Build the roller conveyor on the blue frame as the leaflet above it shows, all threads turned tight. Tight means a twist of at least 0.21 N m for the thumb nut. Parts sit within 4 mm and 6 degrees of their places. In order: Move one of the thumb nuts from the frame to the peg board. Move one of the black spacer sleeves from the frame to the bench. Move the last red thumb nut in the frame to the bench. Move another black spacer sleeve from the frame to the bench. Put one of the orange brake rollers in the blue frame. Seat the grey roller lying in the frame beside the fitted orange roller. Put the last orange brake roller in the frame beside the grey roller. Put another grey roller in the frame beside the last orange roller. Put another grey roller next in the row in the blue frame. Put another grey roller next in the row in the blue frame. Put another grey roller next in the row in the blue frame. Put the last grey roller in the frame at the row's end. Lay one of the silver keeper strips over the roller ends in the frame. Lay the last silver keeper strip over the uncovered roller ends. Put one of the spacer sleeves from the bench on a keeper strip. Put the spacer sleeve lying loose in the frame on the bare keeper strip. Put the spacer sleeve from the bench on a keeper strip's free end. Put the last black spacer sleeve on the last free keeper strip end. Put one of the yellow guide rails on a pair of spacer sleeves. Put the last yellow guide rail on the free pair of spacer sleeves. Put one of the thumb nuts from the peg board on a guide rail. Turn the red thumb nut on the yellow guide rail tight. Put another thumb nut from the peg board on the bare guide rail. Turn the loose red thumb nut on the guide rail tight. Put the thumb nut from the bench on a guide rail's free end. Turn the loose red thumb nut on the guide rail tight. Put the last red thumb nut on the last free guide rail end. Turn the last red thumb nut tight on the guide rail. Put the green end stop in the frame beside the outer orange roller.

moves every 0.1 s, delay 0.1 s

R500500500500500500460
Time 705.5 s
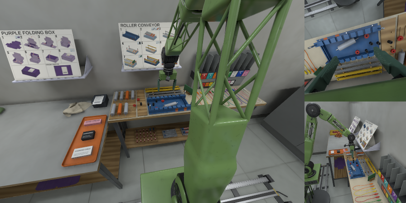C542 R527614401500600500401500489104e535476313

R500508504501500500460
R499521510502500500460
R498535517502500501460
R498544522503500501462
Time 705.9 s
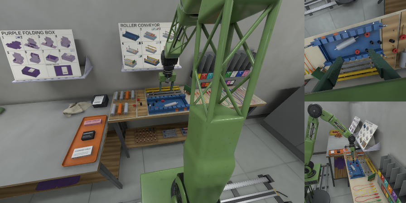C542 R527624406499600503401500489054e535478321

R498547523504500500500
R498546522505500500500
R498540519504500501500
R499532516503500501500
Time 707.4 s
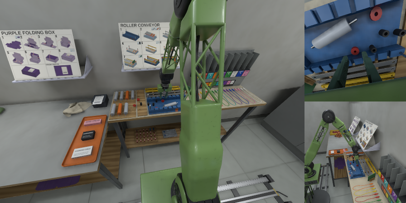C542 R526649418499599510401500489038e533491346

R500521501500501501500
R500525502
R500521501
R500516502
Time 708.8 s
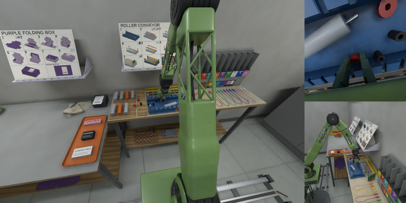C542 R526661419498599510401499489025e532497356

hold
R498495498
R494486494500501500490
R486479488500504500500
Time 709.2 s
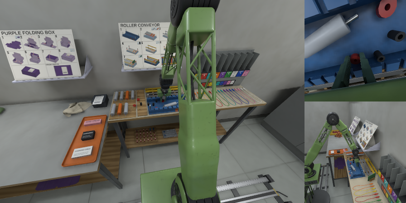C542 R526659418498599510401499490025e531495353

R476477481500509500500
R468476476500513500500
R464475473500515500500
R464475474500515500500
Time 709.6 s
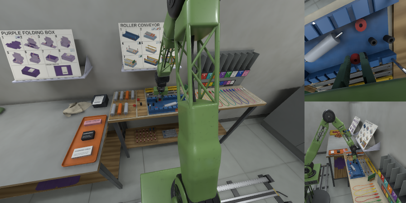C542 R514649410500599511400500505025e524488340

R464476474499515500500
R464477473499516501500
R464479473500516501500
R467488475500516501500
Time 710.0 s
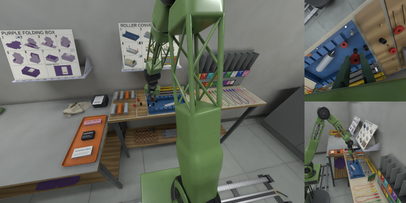C542 R498639399502599510404499528025e517482326

R471502479499517500500
R478518485499517500500
R486530490500515501500
R492534494500512501500
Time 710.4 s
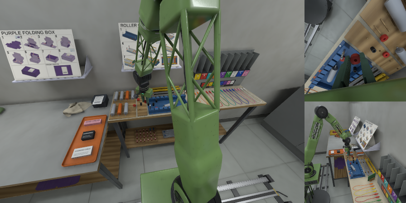C542 R487642392505599509414500551025e509484328

R495530496500510500500
R497522497500507500500
R498515498500504500500
R499508499500502500500
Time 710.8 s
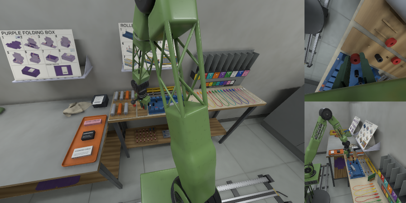C542 R484654390506599508421499562025e504489335

R500503500500501500500
hold
R500500500
hold
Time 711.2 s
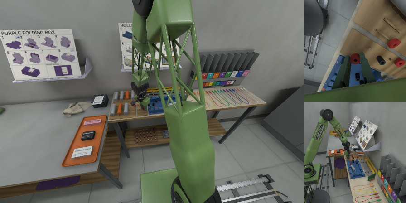C542 R484655390506599508422499563025e504489336

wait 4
R500507500
R500513500
R500513500
R500508500
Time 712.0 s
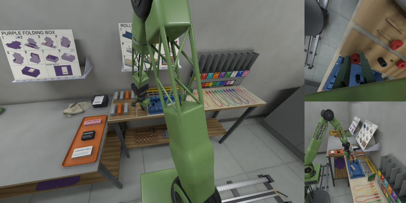C542 R484659390506599508422499563025e502492339

R500504500
R500502500
hold
hold
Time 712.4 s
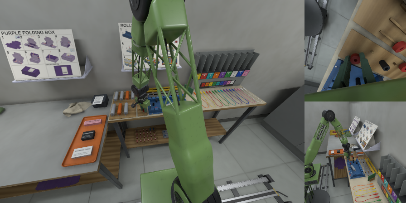C542 R484660390506599508422499563025e502492340

R500500500500500500511
hold
hold
hold
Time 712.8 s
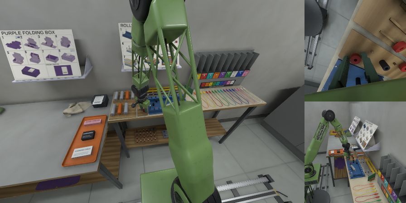C542 R484660390506599508422499563036e502492340

R500499500
R500489501500499500500
R500479504500496500500
R501477510500490500500
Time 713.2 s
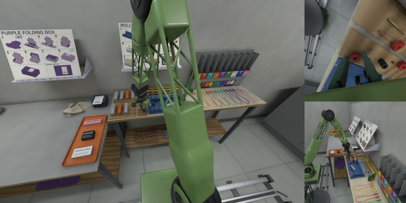C542 R484655390506599509420499560036e503490337

R501482517500485499500
R501485518500483499500
R501486517500484500500
R501489515500486500500
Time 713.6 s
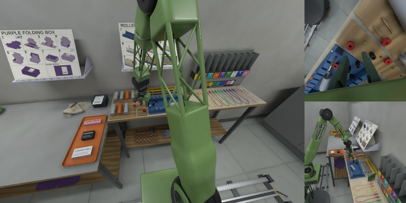C542 R485648398504599510409500540036e507488334

R501491512500489500500
R501494508500493500500
R501496506500495500500
hold
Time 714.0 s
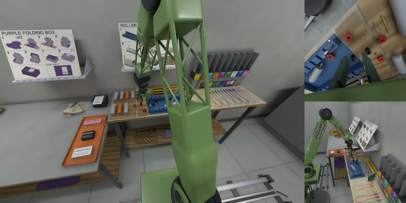C542 R486645402503599510404500528036e509487334

hold
hold
hold
B500496500
B500484500
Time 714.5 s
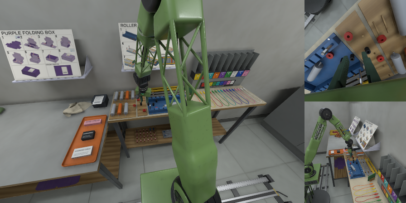C542 R486645402503599510404500528036e509487334

B500469500
B500457500
B500453501
B500457501
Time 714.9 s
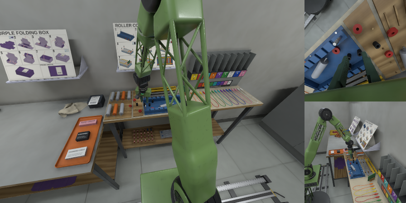C542 R486645402503599510404500528036e512487335

R499500500 B500469500
B500485500
hold
hold
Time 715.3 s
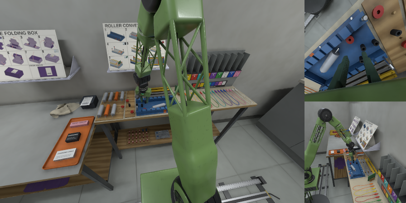C542 R486645402503599510404500528036e509487334

hold
hold
hold
R501501504500496500496
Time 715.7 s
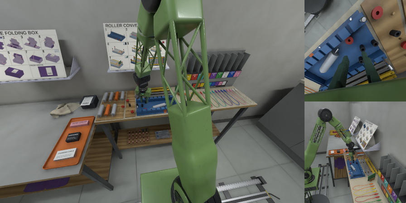C542 R486645402503599510404500528036e509487334

R501502509500491500500
R501504514500487500500
R502504517500485500500
R502504517500485500500
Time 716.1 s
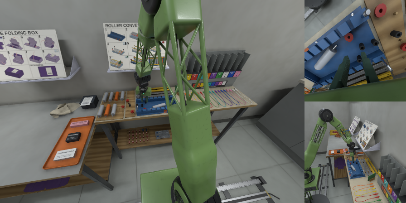C542 R486646406501599510401500514032e510489338

R502504514500486500500
R501503511501489500500
R501502510501491500500
R501501507500493500500
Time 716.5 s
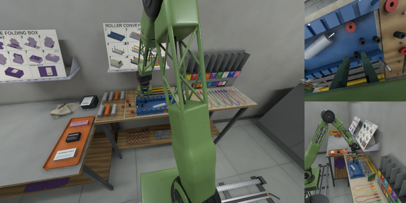C542 R487648412500599511400500495032e510491342

R501501505500496500500
R500500502500498500500
hold
hold
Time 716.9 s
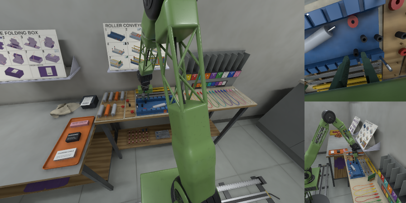C542 R487648414499599510401500489032e511492343

hold
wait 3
R500511501
R500521501
R500525502
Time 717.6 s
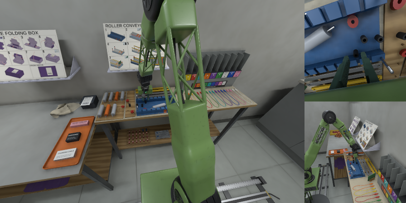C542 R487653414499599510401500489032e509494346

R500521501
R500516502
R499511501
R500504500
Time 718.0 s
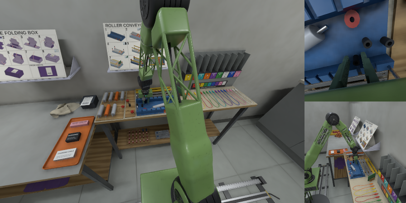C542 R487660414499599510401500489032e507498352

hold
hold
hold
R500500500500500500477
hold
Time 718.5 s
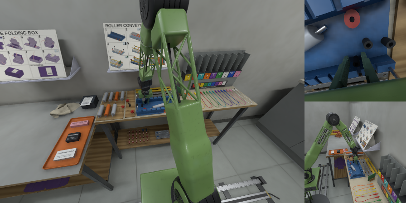C542 R487660414499599510401500489032e507498352

hold
hold
hold
hold
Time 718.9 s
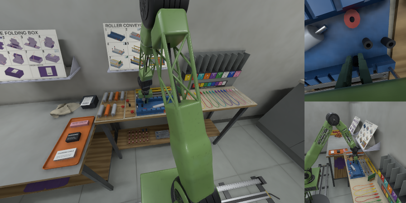C542 R487660414499599510401500489017e507498352

R500498499
R501490496500501500500
R505482493500503500500
R522480492500508500500
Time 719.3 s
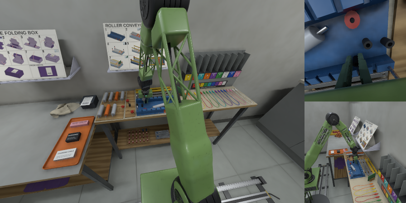C542 R488657413499599510401500490017e509495348

R541483493500513500500
R551485493500515500500
R551484493500515500500
R551485493500515500500
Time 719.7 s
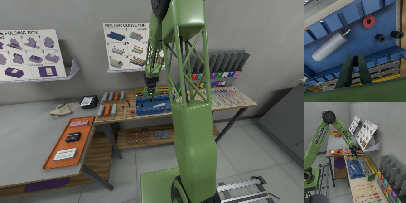C542 R505650409500599511400500509017e521489341

R551484493500516500500
R551484493500516499500
R551485492499515499500
R551485493499515499500
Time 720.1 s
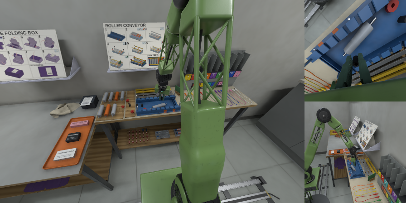C542 R530642405503599510406499534017e534484334

R551485493500515500500
R551485493500516500500
R551489492500516499500
R547500493500517499500
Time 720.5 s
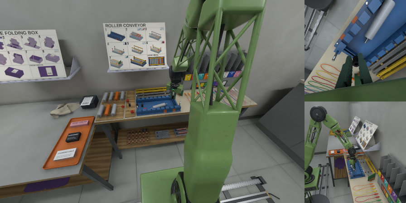C542 R549637402504600509415499553017e544481327

R542513494500518499500
R532528496500516499500
R521536497500514500500
R513534498500512500500
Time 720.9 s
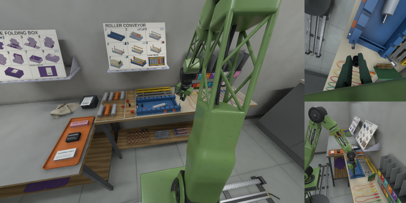C542 R565644399507599508431500572017e552485334

R509528499500509500500
R505519499500506500500
R503513500500504500500
R501506499
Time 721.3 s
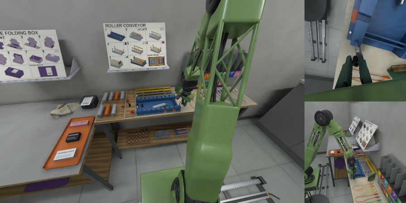C542 R569655398508599506440499580017e555489343

hold
hold
hold
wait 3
R500506501499500499500
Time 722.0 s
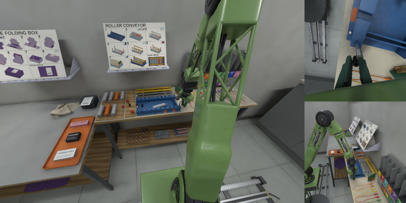C542 R569656398508599507441499581017e555490343

R500513501
R499514501
R500508499
R500504500
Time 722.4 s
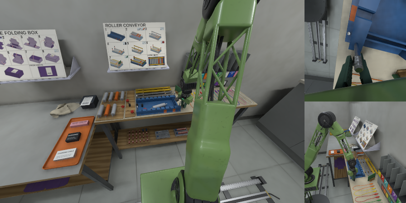C542 R569661398509599506441501581017e555492348

hold
hold
hold
R500500500500500500521
